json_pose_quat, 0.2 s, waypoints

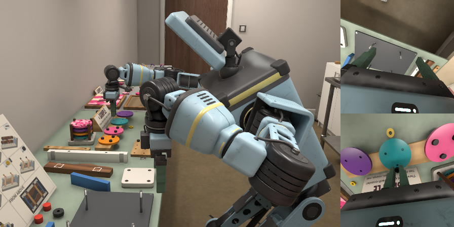R 576 -481 76, -1 0 -100, 14 99 0, 12. L 401 384 202, 0 0 -100, 0 100 0, 110. Base. Camera 448 1102 604, -9 -94 -32, -100 9 2
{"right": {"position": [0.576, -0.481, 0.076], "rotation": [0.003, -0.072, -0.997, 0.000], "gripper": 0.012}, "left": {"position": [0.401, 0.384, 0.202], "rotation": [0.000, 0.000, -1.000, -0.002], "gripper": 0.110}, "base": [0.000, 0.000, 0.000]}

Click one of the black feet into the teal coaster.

{"right": {"position": [0.576, -0.481, 0.074], "rotation": [0.003, -0.072, -0.997, 0.001], "gripper": 0.000}}
